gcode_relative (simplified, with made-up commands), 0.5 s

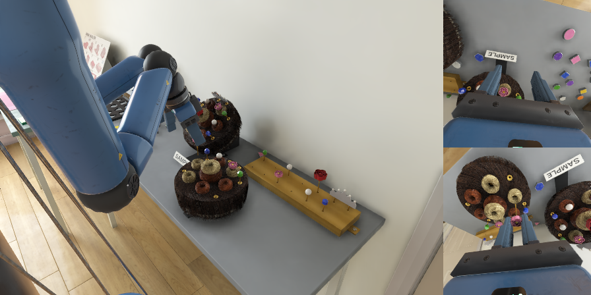R 424 27 192, 34 -9 -94, 26 97 0, 22. L 428 236 147, 7 0 -100, -5 100 0, 63. Camera 59 -595 620, 49 68 -54, 80 -59 -2

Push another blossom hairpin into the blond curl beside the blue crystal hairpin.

T1 G91 G1 X-1.8 Y1.0 Z-10.2 A0.0 B0.0 C0.0 S14.4
